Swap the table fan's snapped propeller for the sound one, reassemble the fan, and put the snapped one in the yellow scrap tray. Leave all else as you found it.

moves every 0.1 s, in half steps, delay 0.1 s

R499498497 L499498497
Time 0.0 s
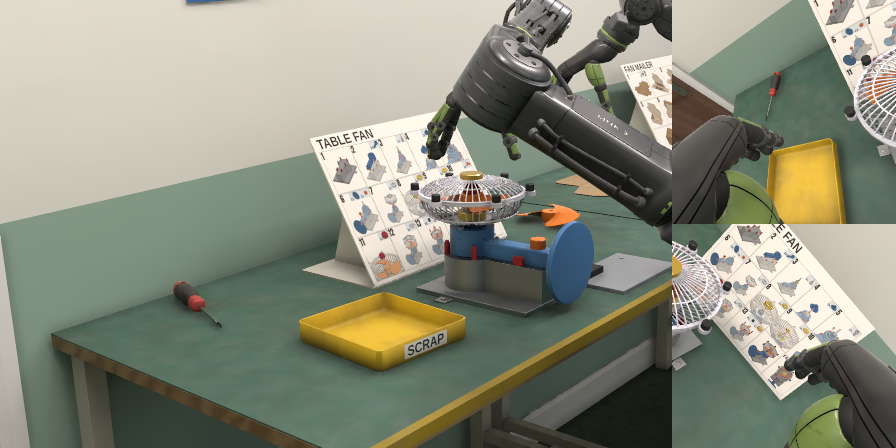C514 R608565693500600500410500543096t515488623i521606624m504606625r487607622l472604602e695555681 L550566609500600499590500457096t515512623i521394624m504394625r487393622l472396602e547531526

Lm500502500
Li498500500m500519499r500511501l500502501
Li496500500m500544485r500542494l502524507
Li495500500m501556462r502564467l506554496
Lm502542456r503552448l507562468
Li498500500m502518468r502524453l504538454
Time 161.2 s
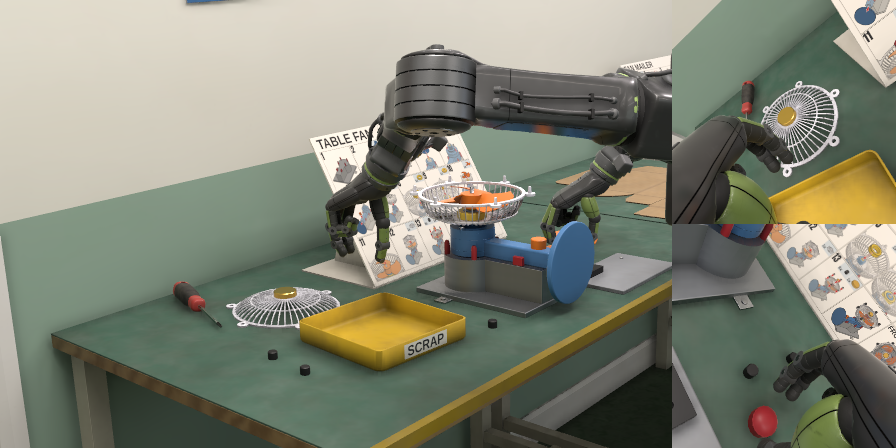C514 R606626691500600499402500522043t515517625i523576626m506576626r490540567l478539560e701553695 L506603612500600500574500432055t515488624i524419625m506419625r490459566l479461559e528531521

R504528500
R504528500i500493500m500494500
R503520499t500505500i500493500m500494500
R503510499t500505500i500493500m500494500
Rt500505500i500493500m500494500
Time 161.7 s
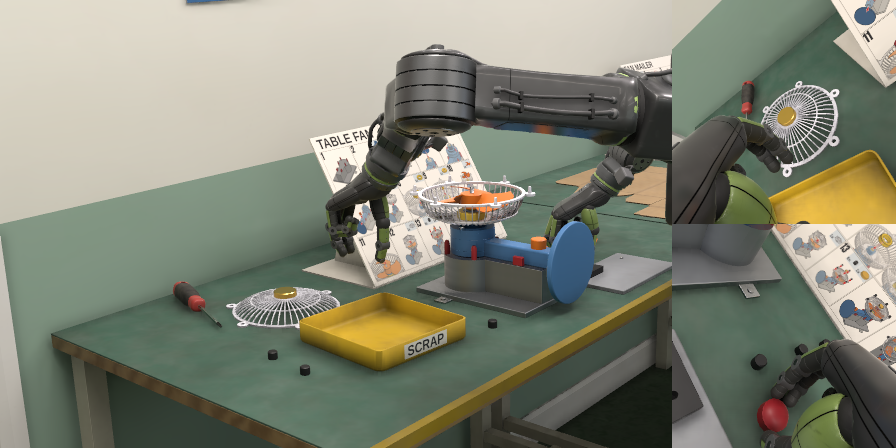C514 R606632691500600500402500522025t515526625i523567626m506566626r490540567l478539560e700555695 L506604612500600500574500432055t515488624i524419625m506419625r490459566l479461559e528531521

Rt500500499i500498499m500494499
Rt500503499i500496499m500498499
Rt501510497i500494498m500497498r500500498l501500499
R500496500t502518496i499492498m500496498r500500497l501500497
R498478499501498498500t502516496i499493498
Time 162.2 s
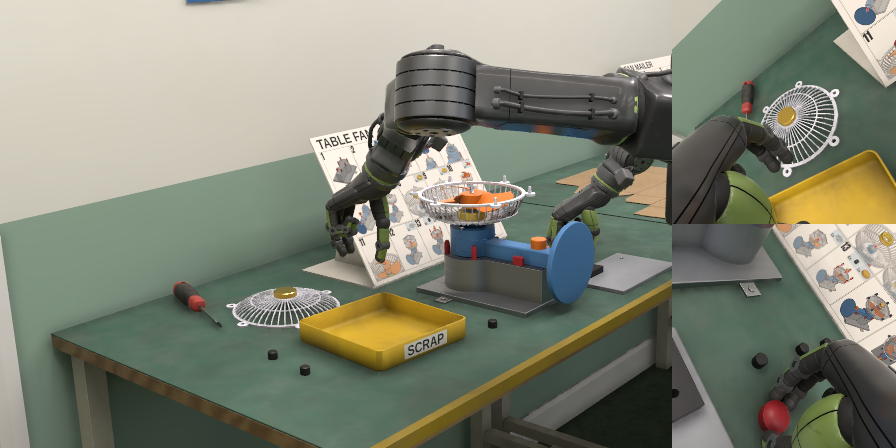C514 R606632691500600500402500522022t515526624i524564626m507564625r490540565l479539559e700555695 L506603612500600500574500432055t515488624i524419625m506419625r490459566l479461559e528531521

R497456498500494500500m499495498r500500497l501500497
R489432495500476500500i499492498m499494498r500500497l501500497
R479414492500454500500r500500497
R470406489500440500500t502515496i498491497r500500497l500500498
R463404487500434500500t502518495i498489497m500492497r500500497l500500498
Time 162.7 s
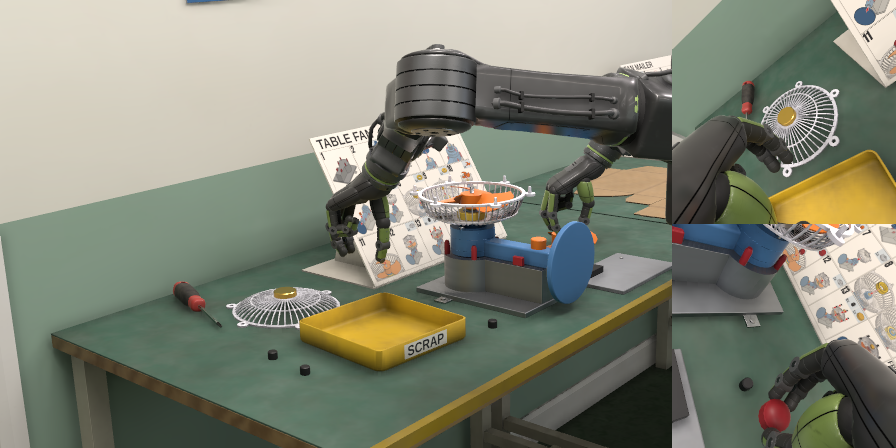C514 R602614690500600500400500492022t515527624i524565626m506564625r491540561l479539555e699547696 L506603612500600500574500432055t515488624i524419625m506419625r490459566l479461559e528531521

R455400485500430500500l500500498e442470514 Le500500500
R450394482498424499500r500501498l500501498e426470514
R446392477498422499500e409474511
R443398470499424502500e392474505
R437420462500426500500r499501499l500501499
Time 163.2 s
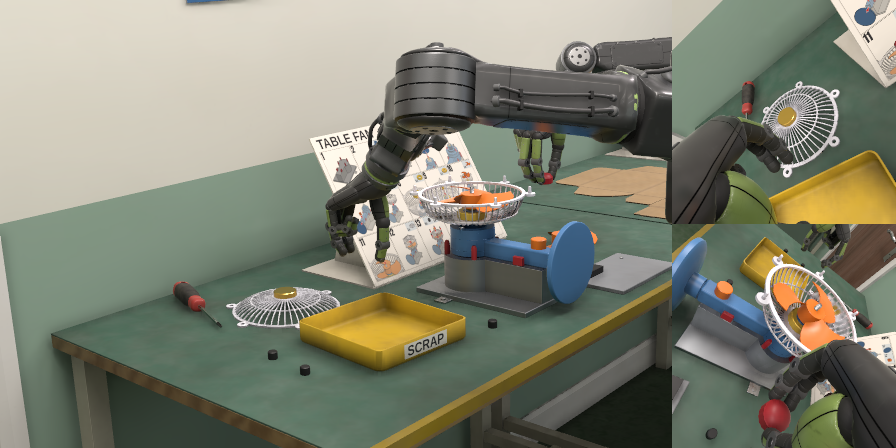C514 R588586685500600500429500430021t515527624i524564626m506563625r491541558l479540552e677540699 L506604612500600500574500432055t515488624i524419625m506419625r490459566l479461559e528531521

R429440452500424500500
R419466441500424500500
R410488432500426500500r500501499l500501499e337496445
R413498431500430500500e346494426
R420498435500434500500e350490404
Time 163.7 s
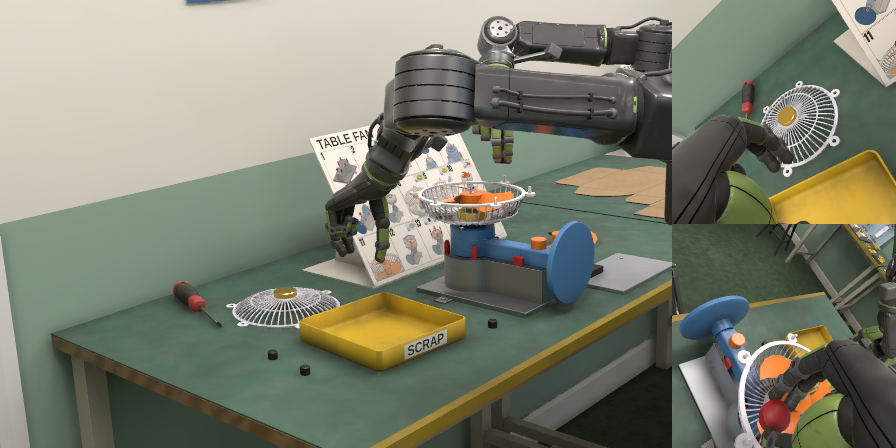C514 R565578669500600500492500400021t515527624i524564626m506563625r490542556l478541551e637537687 L506604612500600500574500432055t515488624i524419625m506419625r490459566l479461559e528531521

R434496446502446501500e372494399
R454496460502462501500
R477498477502478501500
hold
hold
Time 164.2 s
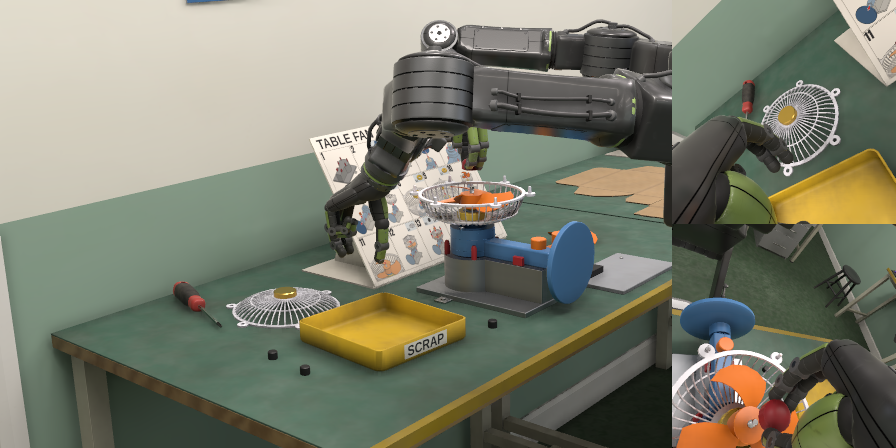C514 R554578659500600500523500403021t515527624i524564626m506563625r490542556l478542551e616536668 L506604612500600500574500432055t515488624i524419625m506419625r490459566l479461559e528531521

hold
hold
hold
hold
R507498497
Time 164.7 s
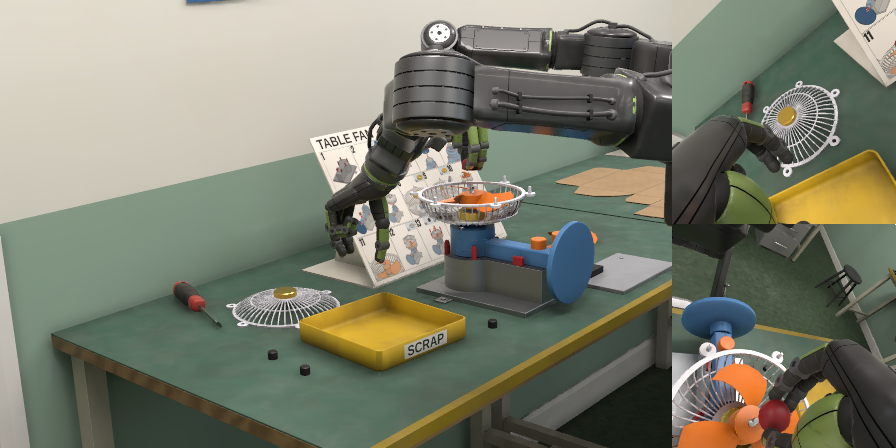C514 R554578659500600500523500403021t515527624i524564626m506563625r490542556l478542551e616536668 L506604612500600500574500432055t515488624i524419625m506419625r490459566l479461559e528531521

hold
hold
hold
hold
R504516498
R505532499
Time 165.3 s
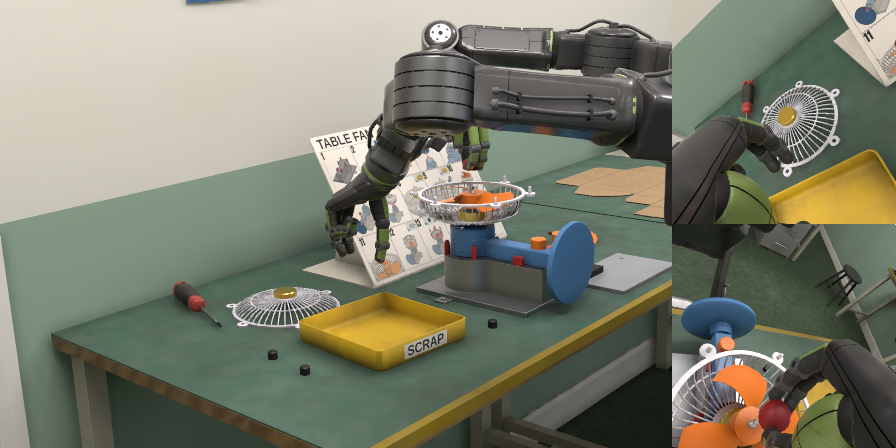C514 R554578659500600500523500403021t515527624i524564626m506563625r490542556l478542551e617537669 L506604612500600500574500432055t515488624i524419625m506419625r490459566l479461559e528531521

R504536500
R504530500
R504518498
Rt503518495i498489496m500493497r500501499
R504500498
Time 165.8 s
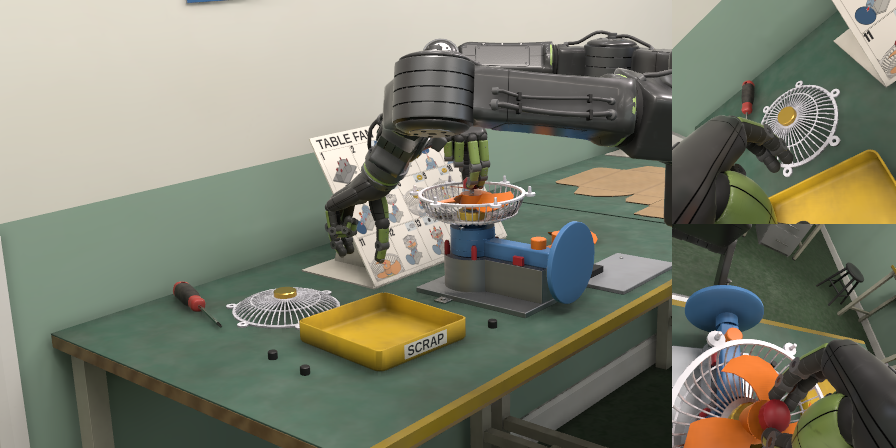C514 R554586659500600500523500403021t515527624i524564626m506563625r490542556l478542551e617541670 L506604612500600500574500432055t515488624i524419625m506419625r490459566l479461559e528531521

hold
hold
R507498500
R507500500
R506500501
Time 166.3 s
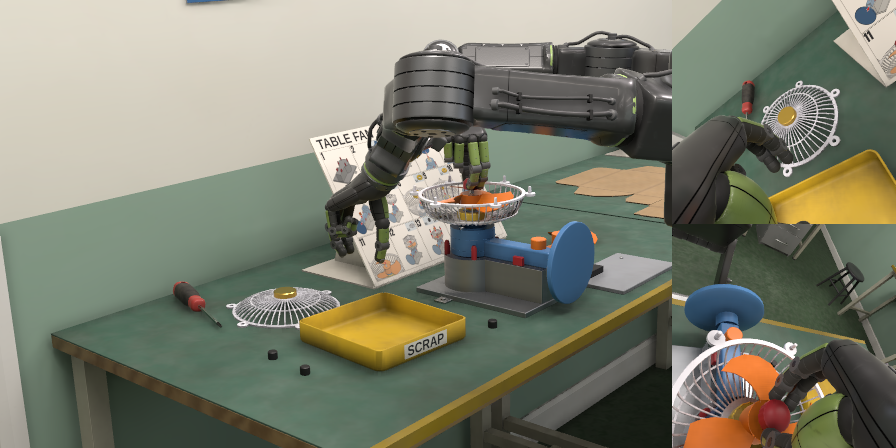C514 R554587659500600500523500403021t515527624i524564625m506563625r490543556l478542551e618541671 L506604612500600500574500432055t515488624i524419625m506419625r490459566l479461559e528531521

R503500502
R503502499
hold
hold
hold
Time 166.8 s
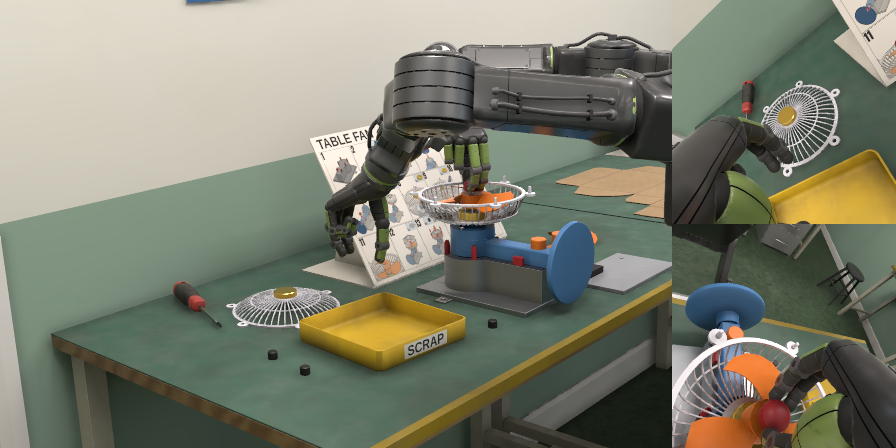C514 R554587659500600500523500403021t515527624i524564625m506563625r490543556l478542551e617542670 L506604612500600500574500432055t515488624i524419625m506419625r490459566l479461559e528531521

hold
hold
R504496500
hold
R504498500
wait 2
R504500500
R504504500
R504504500
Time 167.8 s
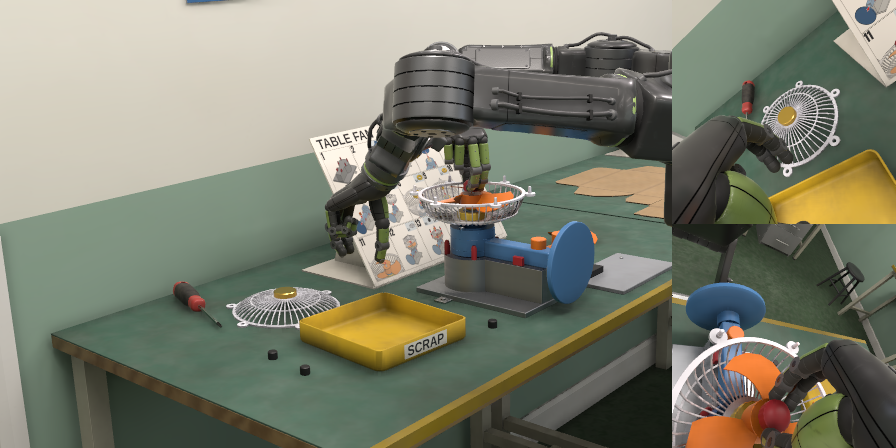C514 R554588659500600500523500403021t515527624i524564625m506563625r490543556l478542551e618542670 L506604612500600500574500432055t515488624i524419625m506419625r490459566l479461559e528531521

R504502500500502500500
R504502500500514500500
R504502500500530500500
R504502500500552500500e550498549
R503502502500570500500
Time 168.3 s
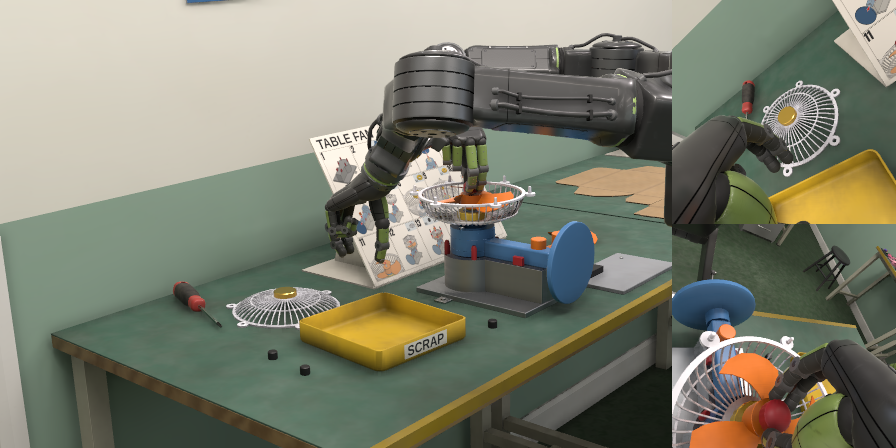C514 R554588659500600501501501400021t515527624i524564625m506563625r490543556l478542551e624542677 L506604612500600500574500432055t515488624i524419625m506419625r490459566l479461559e528531521

R503502502500586500500
R504504500500598500500e589488558
R504502500499600502500
R504502500499596502500e564452529
R504504500499586502500
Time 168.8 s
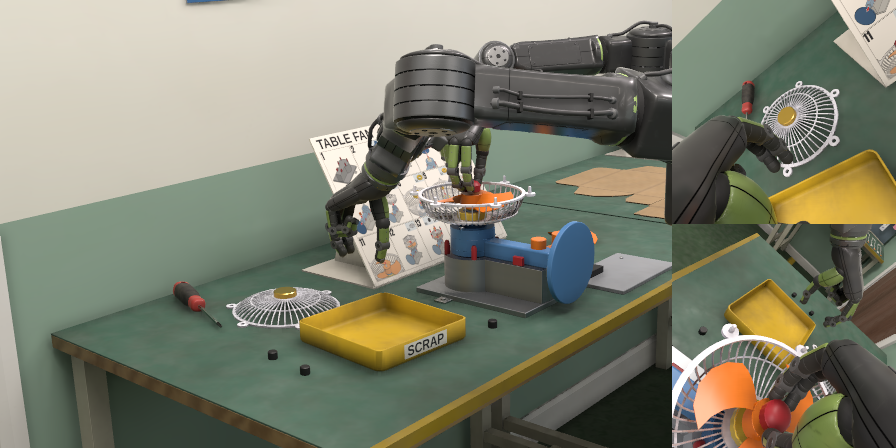C514 R554588659501600500424501435021t514527624i524564625m506563625r490543556l478542551e644535690 L506603612500600500574500432055t515488624i524419625m506419625r490459566l479461559e528531521

R504504500499576502500e528434500
R504504500500570500500
R504504500500568500500
R507504500500566500500
R507504500500566500500e485470482
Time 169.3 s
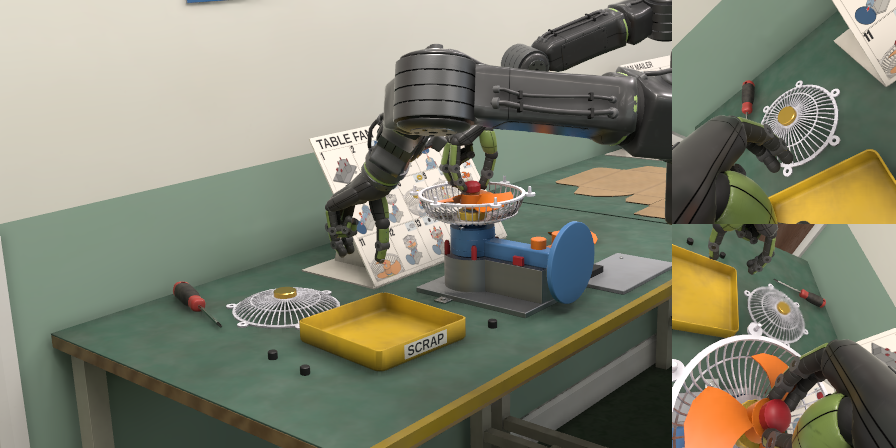C514 R554588659500600500400500495021t514527624i524564625m506563625r490543556l478542551e647517687 L506604612500600500574500432055t515488624i524419625m506419625r490459566l479461559e528531521

R505504499501574498500e479508492
R504504500501586498500e462516486
R504504500500596500500
R505504499502602501500
R505502499503604499500e421490441
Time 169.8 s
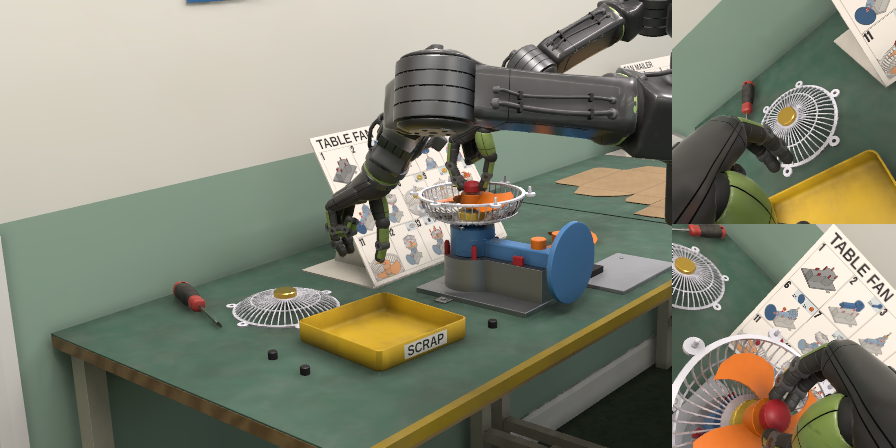C514 R554588660499600499428500570021t515527624i524564625m506563625r490543556l478542551e636517681 L506603612500600500574500432055t515488624i524419625m506419625r490459566l479461559e528531521

R505502499501608498500
R504502500501606498500e425510435
R504502498501606498500
R504502498503602499500e436558452
R504502498503590499500e449582469
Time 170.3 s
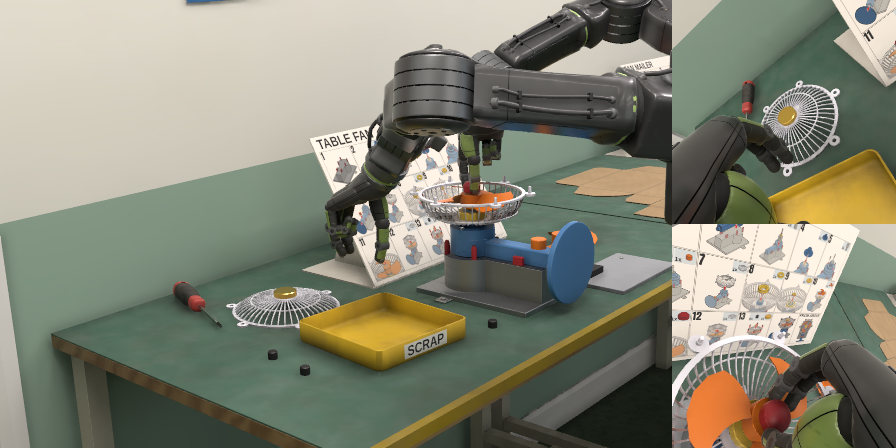C514 R554588659499600500518500598021t514527624i524564625m506563625r490543556l478542551e618522666 L506604612500600500574500432055t515488624i524419625m506419625r490459566l479461559e528531522

R505502499500574500500t505519495i497489497m500494498e460570473
R505502499500554500500
R504502498500536500500
R504502498501518498500
hold
